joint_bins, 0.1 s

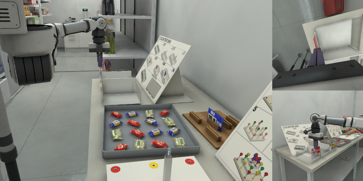R joints -92 96 84 76 86 97 122, 596 487 963, 1 0 -100, 96 -29 1, 1. Torso joints 620. Base. Camera 228 -662 1247, 44 83 -35, 89 -46 2

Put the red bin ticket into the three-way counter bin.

128 128 128 128 128 128 128 0 128 128 128 128
